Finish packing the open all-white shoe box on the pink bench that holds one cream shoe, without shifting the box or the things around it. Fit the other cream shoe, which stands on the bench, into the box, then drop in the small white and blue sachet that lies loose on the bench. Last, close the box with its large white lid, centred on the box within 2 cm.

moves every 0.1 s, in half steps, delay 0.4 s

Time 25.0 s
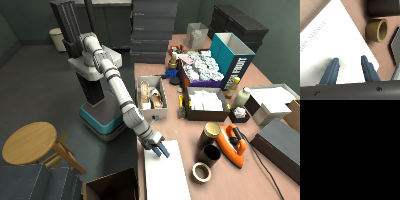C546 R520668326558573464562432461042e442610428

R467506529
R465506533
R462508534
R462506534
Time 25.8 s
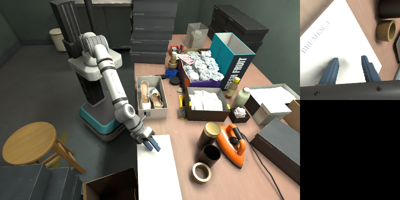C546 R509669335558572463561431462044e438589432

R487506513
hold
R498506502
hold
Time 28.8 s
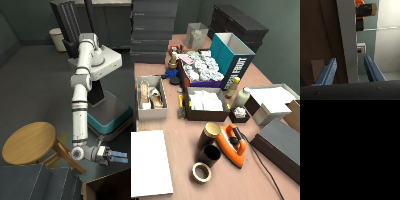C546 R476679328599500488500400500054e408636417

R516498502500500500496
R528498503
R534498503
R530498503500500500496
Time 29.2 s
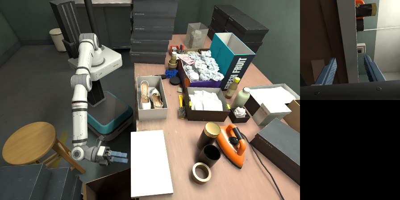C546 R476679328599500488500400500054e408636417

R522498502
hold
R504498500
hold
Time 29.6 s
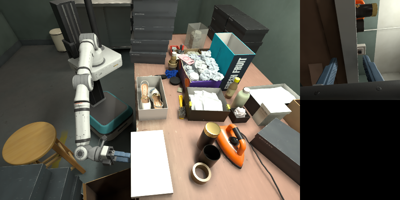C546 R481678328599500488500400500050e411637417

R500500500500500500496
hold
R500500500500500500496
hold
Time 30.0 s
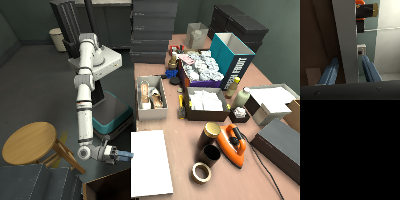C546 R484678328599500488500400500046e412637417

R500498500500500500496
hold
R500500500500500500496
hold
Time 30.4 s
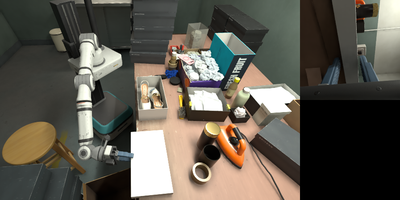C546 R484678328599500488500400500038e412637417

R500500502500500500496
hold
R500500500500500500496
hold
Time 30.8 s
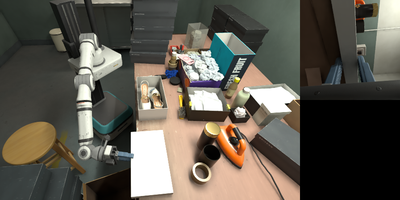C546 R484678328599500488500400500030e412637417

hold
hold
R500488500
R500472500
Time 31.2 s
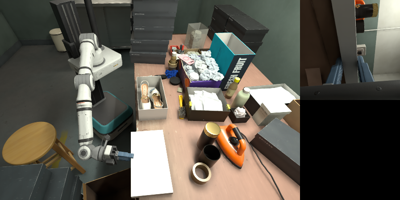C546 R484678328599500488500400500028e412637417

R500438500500500498500
R500414502500500496500
R499396508501500494500
R498394518503498494500
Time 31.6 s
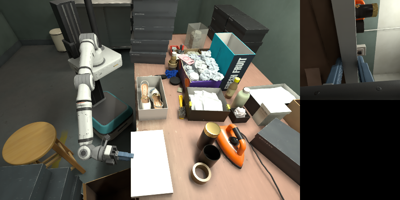C546 R484677328599500488500400500027e412636417

R498404544503498492500
R497426572503498492500
R498456596503500494500
R499480608503498494500
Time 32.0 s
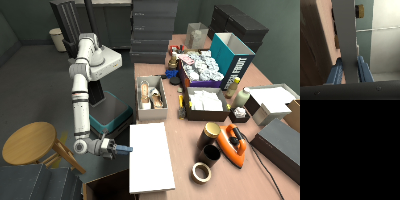C546 R484659329599497488497400499027e412619417

R499496614503498494500
R496502616
R496504616500498496500
R496504616501498494500
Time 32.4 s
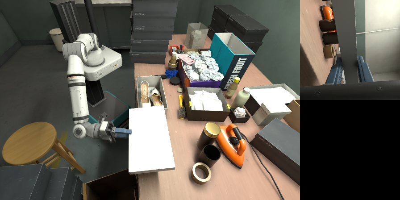C546 R484646345599493488493400497027e412593422

R496504616503498494500
R496504616503498494500
R496504616
R496504616502498496500
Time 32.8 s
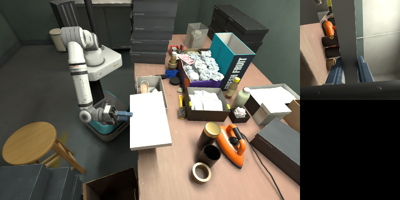C546 R483646369599490488489401496027e414577429

R498502616503498494500
R499504614501498494500
R497506608500498496500
R496504600500498496500
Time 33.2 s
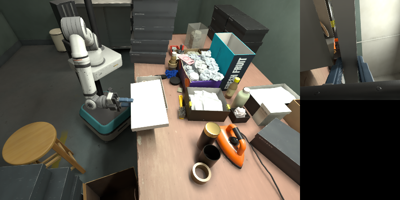C546 R482646393598487488486401494027e415569434

R497502574
R500502544500498498500
R500500518
hold
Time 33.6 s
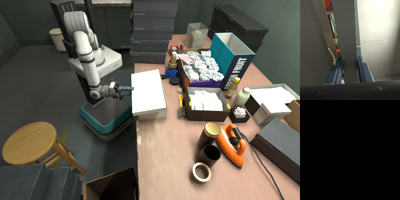C546 R481647416598485488484402493027e419564438

hold
hold
hold
R500506498
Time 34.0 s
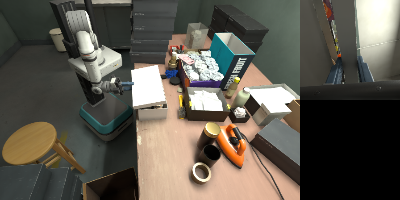C546 R481647424598483489482402493027e421564439

R502514496
R504522496
R504524500
R502522504498502500500
R499518506
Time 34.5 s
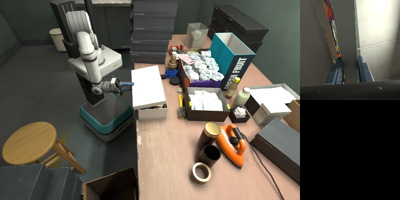C546 R481648424598483489483402493027e421564439

R500518504494500499500
R500520502492500499500
R500520500
R500520500498502500500
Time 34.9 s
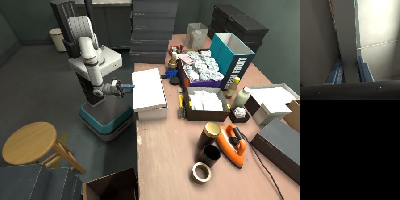C546 R481652424598483488482402493027e422569436

R500516500
R500512500498500500513
R500506500
hold
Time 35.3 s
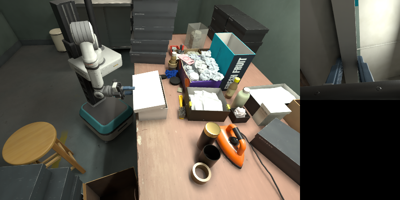C546 R481657425598483488482402497027e424573434

hold
hold
hold
R486502499
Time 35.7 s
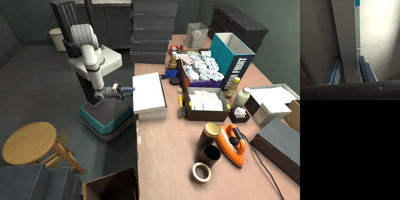C546 R482659424598483488482402498039e424576432

R474502495
R471492487499500508500
R478480480498500516500
R488468477498500522500
R499466474498500522500
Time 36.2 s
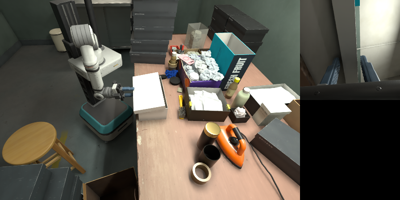C546 R480659424598483488482402498040e423576432

R512474481498500518500
R521484492
R526492499502500504500
R526496501
